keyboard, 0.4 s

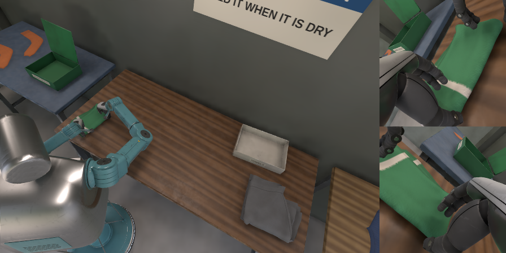R -451 1109 839, -9 99 6, -83 -10 55, 51, tips 15 14 124, 22 79 125, 4 80 125. L -553 1109 707, -5 99 10, 40 11 -91, 53, tips 15 -13 125, 21 -81 125, 4 -81 125. Base. Camera 1166, 8 81 57, 100 -10 0

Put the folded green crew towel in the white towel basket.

R> x1 L> a1 w2
